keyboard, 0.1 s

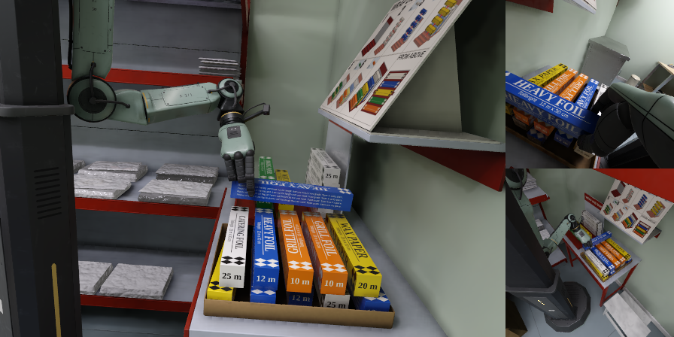R 14 269 867, 25 97 0, 1 0 -100, 24, tips 20 27 149, 20 86 150, 8 53 82, -14 49 73. Base. Camera 1210, 2 25 97, 100 -7 0

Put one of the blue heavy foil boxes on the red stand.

> r26 w6 q4 x15
